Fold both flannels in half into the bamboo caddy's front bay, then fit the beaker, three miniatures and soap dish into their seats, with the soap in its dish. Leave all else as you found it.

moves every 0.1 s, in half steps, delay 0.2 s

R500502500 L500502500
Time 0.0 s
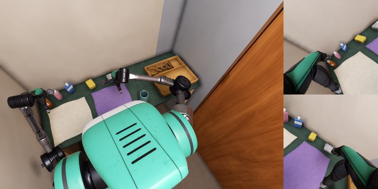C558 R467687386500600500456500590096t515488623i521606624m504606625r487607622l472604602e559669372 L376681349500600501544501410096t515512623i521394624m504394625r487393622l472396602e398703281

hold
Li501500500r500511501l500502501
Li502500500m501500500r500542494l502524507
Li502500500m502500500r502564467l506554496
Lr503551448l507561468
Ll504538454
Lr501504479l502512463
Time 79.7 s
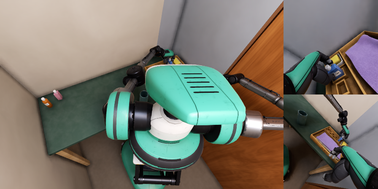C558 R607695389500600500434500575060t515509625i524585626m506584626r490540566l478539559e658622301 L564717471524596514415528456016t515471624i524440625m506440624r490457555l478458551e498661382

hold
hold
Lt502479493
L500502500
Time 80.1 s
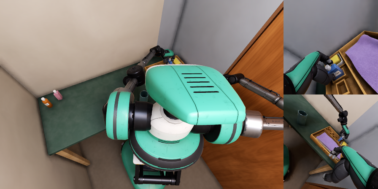C558 R607695390500600500434500575060t515509625i524585626m506584626r490540566l478539559e658622301 L564717472524596514415528456016t515471624i524440625m506440624r490457555l478458551e497661382

hold
L502504500t501487497i499505499m500506498
Lt500498500i500501500m500501500
Lt500501500i500499500m500499500
L500506500t500501500i500498500m500498500
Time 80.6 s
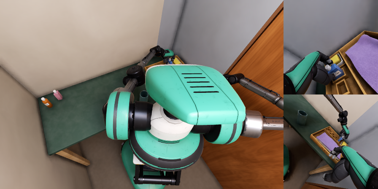C558 R607695389500600500434500575060t515509625i524585626m506584626r490540566l478539559e658622301 L564717471524596514415528456018t515472625i524440625m506440625r490457555l478458551e497661382

Lt500501500i500498500m500498500
Lt500502500i500497500m500498500
Lt500505500i500494500m500494500r500502502l500501502
Li500494500m500493500r500501503l500501503
Lt500501500i500495500r500502507l501502506
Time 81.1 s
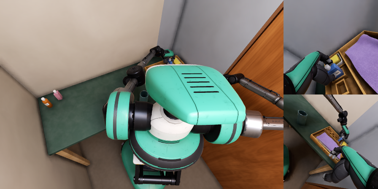C558 R607695390500600500434500575060t515509625i524585626m506584626r490540566l478539559e658622301 L564717471524596514415528456023t515474624i524436625m506437625r490457555l478458551e497661382

L500496502m500497501l501500504
L500482502r500501503l500500502
L496462500r500500502l500500502
L482440494r500500502e414482522
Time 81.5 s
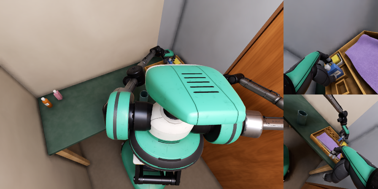C558 R607695390500600500434500575060t515509625i524585626m506584626r490540566l478539559e658622301 L564716471524596514415528456031t515476624i524431625m506430625r490459562l478460556e496661383

L466428488500498500500t500502500i500498500m500498500
L448442480498486500500t500508500i500492500m500493500r500500502l501500502
L438464476496470498500t500508500i500492500m500492500r500500502
L424482468494460498500
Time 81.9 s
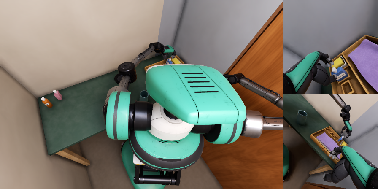C558 R607695390500600500434500575060t515509625i524585626m506584626r490540566l478539559e658622301 L560703470523596515415528454033t515477624i524429625m506429626r490460564l478460558e475657386

L406492458492456498500t500503500l500501501
L392500454492454498500
L388502452492452496500
L388502452494452498500e402490450
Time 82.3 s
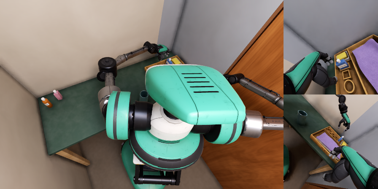C558 R607695390500600500434500575060t515509625i524585626m506584626r490540566l478539559e658622301 L542700463520596518433526431047t515484624i524422625m506422626r490460566l479461560e450648382

L388502454494454498500e412494446
L388502456492454500500
L386502456492452500500
L386502454492452500500
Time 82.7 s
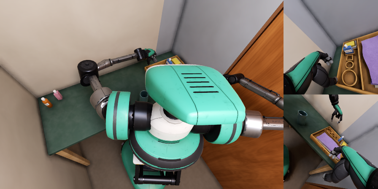C558 R607695390500600500434500575060t515509625i524585626m506584626r490540566l478539559e658623301 L518700453516597520460525412048t515485625i524422625m506422626r490460566l478461560e430648370

L386502456492454500500
L386504456492454500500e448490436
L386502456494452500500e454486436
L386502456494452500500e460488436
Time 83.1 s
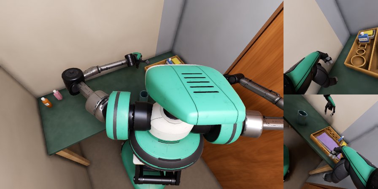C558 R607695389500600500434500575060t515509625i524585626m506584626r490540566l478539559e658622301 L494700443510597520492521402048t515485625i524422625m506422626r490460566l478461560e418648356

L384504456492452500500e464488436
L384504456492452500500
L384502456494454498500
L384502456496454496500
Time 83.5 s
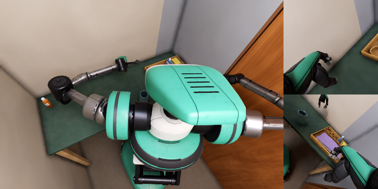C558 R607695389500600500434500575060t515509625i524585626m506584626r490540566l478539559e658623301 L470700433505598519526517405048t515485625i524422625m506422626r490460566l478461560e410645342

L384502456498452496500
L384502454498452496500
L384504454498452496500
L386504456500454496500
